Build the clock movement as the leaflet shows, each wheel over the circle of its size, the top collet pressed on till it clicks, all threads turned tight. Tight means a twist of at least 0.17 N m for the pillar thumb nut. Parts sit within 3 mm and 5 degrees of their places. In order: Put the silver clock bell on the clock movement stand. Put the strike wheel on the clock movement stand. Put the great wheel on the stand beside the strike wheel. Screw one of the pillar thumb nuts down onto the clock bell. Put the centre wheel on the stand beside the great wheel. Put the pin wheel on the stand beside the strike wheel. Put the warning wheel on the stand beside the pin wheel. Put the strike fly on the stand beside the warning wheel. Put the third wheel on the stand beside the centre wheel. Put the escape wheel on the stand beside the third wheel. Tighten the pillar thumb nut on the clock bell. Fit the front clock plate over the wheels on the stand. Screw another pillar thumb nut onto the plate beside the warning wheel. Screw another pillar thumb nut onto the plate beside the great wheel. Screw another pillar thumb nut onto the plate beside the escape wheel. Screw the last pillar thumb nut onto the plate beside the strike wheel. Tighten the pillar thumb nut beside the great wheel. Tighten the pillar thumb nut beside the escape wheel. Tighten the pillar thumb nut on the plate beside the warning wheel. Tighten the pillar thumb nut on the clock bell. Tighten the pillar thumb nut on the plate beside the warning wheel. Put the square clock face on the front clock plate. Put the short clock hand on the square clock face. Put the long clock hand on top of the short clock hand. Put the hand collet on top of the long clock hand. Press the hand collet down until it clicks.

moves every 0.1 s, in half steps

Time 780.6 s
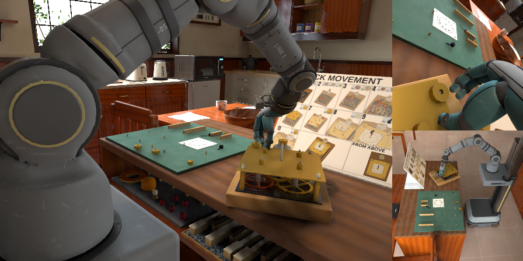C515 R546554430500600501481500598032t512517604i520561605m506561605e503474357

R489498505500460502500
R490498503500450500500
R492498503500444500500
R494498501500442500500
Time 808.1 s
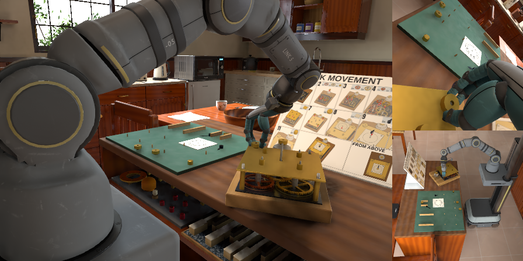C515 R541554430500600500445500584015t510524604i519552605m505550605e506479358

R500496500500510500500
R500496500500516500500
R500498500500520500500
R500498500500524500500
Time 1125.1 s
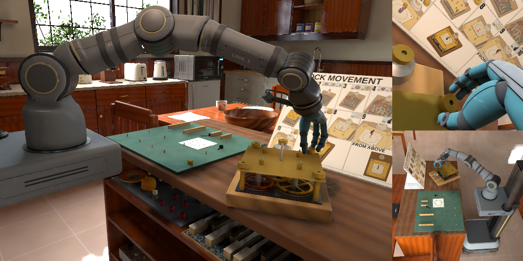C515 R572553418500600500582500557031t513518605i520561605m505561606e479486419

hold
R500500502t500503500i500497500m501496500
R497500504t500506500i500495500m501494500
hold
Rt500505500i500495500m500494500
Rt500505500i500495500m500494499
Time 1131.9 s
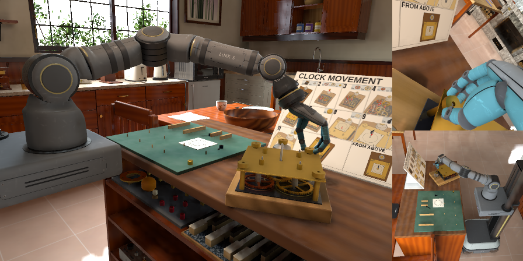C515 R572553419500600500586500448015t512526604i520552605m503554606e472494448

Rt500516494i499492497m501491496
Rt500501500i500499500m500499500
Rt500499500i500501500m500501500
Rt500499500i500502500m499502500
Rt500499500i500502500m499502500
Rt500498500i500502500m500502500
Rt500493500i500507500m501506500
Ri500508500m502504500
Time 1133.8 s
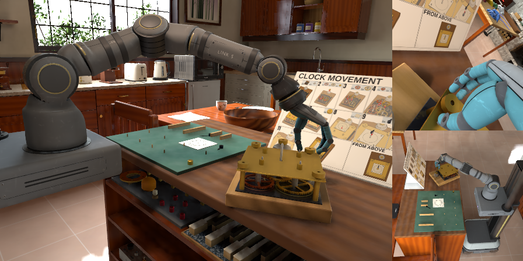C515 R572553419500600500597500474031t512517605i520561605m505561605e472487442

R500498498500432500500
R500498500500432500500
R500496500500432498500
R500496500500434498500e516498440
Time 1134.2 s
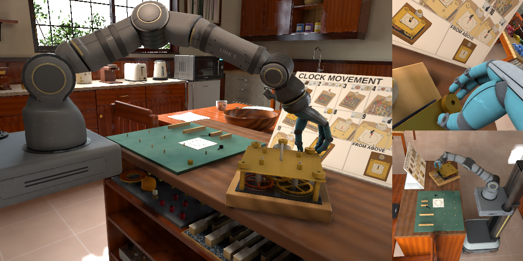C515 R571554419499600500600501506031t512517605i520561605m505561605e474482431

R500496498500438498500
R500498498500448500500
R500500500500464500500
R500500500
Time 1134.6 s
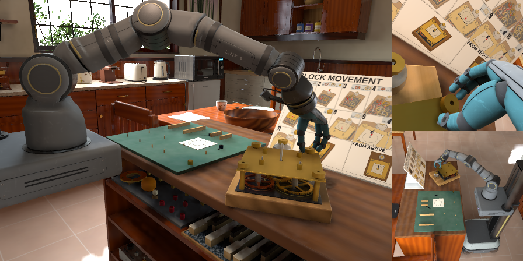C515 R572553418500600500592500540031t512517605i520561605m505561605e476483424

hold
hold
hold
Rt500503500i500498500m500498500
Rt500506500i500496500m500496500
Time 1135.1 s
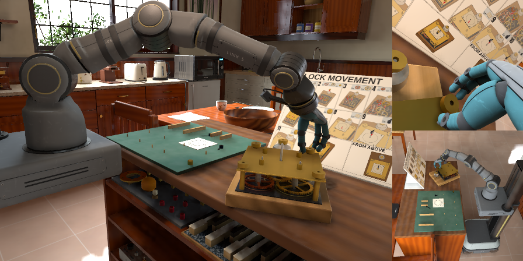C515 R572553418500600500590500543031t512518605i520561605m505560605e477484423

Ri500496500m500496500
R500500502t500505500i500496500m500496500
Rt500505500i500496500m500496500
Rt500499500i500496500m500496500
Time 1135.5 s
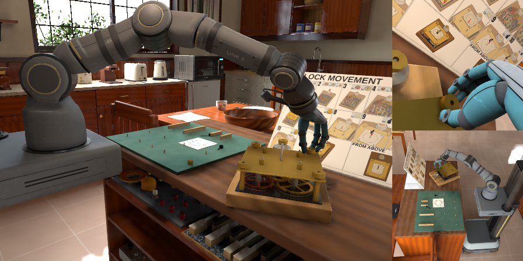C515 R572553418500600500590500543020t512523605i520556605m505555605e477484423

Ri500496500m500498500
Rt501503499i499500500m501500500
Rt502516496i499495499m500495498
Rt503528490i498490496m500489495
Rt504534485i498485494m499485493
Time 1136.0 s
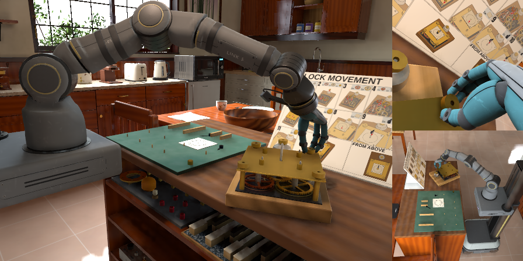C515 R571553418500600500590500543018t513524604i520554605m505555605e477484423

Rt504532485i498485494m499485493
R500498500500504500500t502525490i498489496m499488495
R500498500500508500500t502525489i498489496
R502498500500514500500t503528488i498487496m500486494
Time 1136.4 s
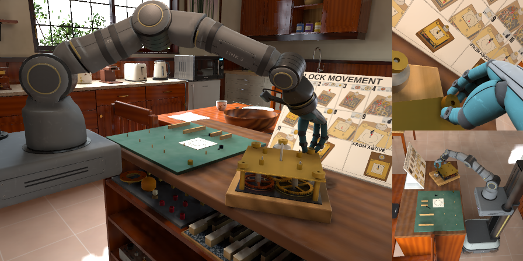C515 R571553419500600500591500541016t513526604i520554605m505554605e476483424

R502498500500520500500t502522491i499490497m500489495
R502498500500524500500
R500498500500526500500t503526489i498489496m499487494
R500498500500526500500t503525490i498490496m500488495
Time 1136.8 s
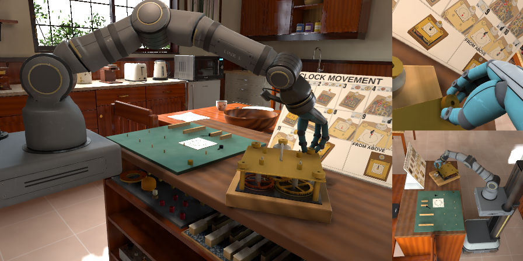C515 R571553419500600500595500531016t512525604i520553605m505554605e475482426

R500500498500526500500t503526489i498489496m500487494
R500498498500526500500t502523491i498491497m500489495
R500498498500526500500
R500498500500526500500
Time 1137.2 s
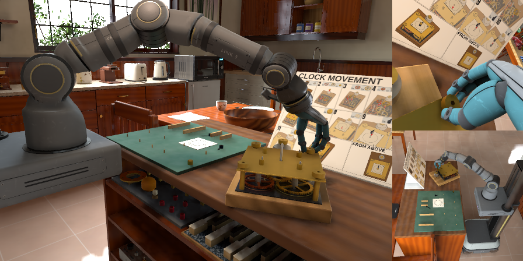C515 R571553419500600500599500517016t512525604i520553605m505555605e474482430

R500498498500522500500
R500498498500518500500t504526489i498489496m499487494
Rt503523491i499490497m499488495
Rt504526489i499489496m499487494
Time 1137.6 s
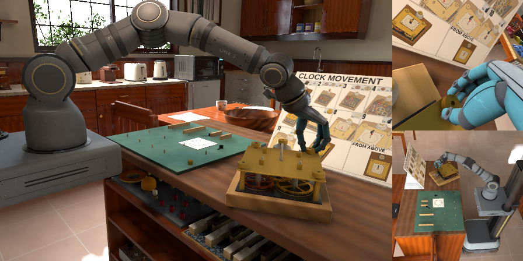C515 R571553419500600501600500506016t512525604i520553605m505555605e474482433

Rt504529487i498487495m500485493
Rt504531485i497486494m500484492
Ri497486495m500484493
hold
R500498498500502500500
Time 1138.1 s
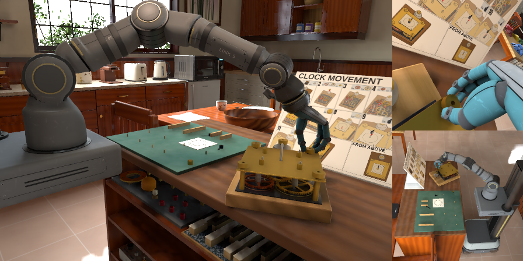C515 R571553419500600501600500505016t512526604i519554605m505555605e474482433

R500498498500508500500
R500498498498514500500
R500498498498520500500
R500498498498522500500
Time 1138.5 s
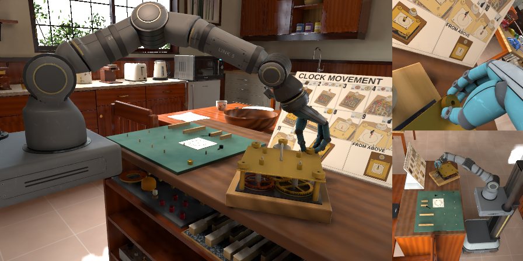C515 R571553419500600500600500498016t512526604i519554605m505555605e473482435

R500498498500526500500
R500498498500526500500
R500498498500526500500
R500498498500526500500
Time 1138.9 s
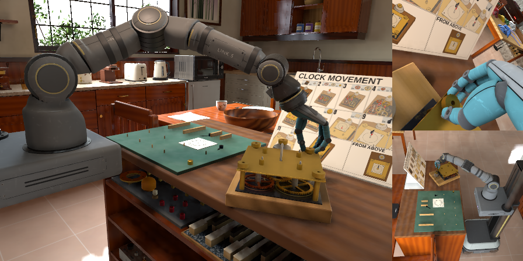C515 R571553419500600500599500484016t512526604i519554605m505555605e473484439

R500498498500526500500
R500498498500526500500
R500498498500522500500
R500498498500518500500
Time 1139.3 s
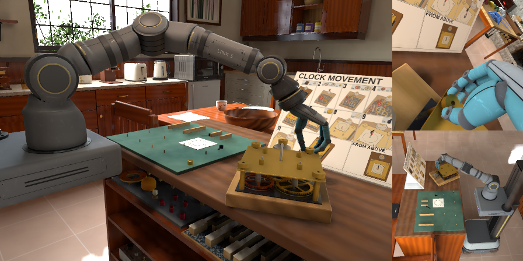C515 R571553419500600500596500471016t512526604i519554605m505555605e472487443

hold
hold
hold
hold
R500498498500504500500
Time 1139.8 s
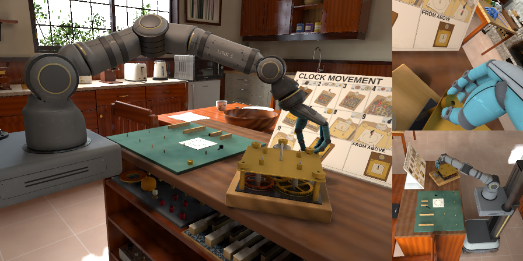C515 R572553419500600501595500468016t512526604i519553605m505555605e472488444

R500498498500510500500
R500498498500518500500
R500498498500522500500
R501498496500526500500
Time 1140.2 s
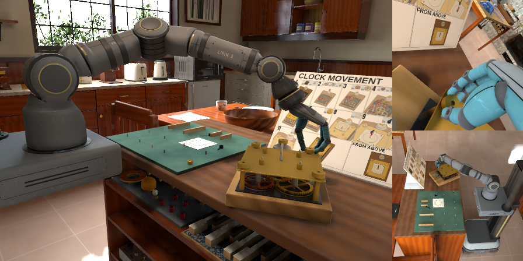C515 R572553419500600501592500461016t512526604i519553605m505555605e472489445

R500498498500526500500
R500498498498526502500
R498498498498526502500
R499498496500526500500
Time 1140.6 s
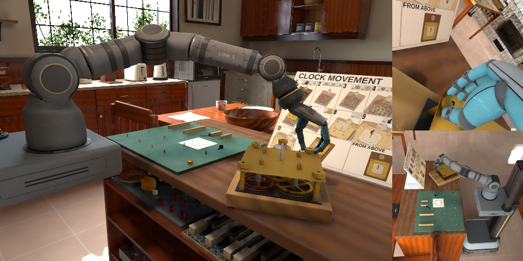C515 R572553419500600500585500448016t512526604i519553605m505555605e472493447

R499498496500526500500
R499500496500524500500
R499500496500520500500
R499500496500514500500
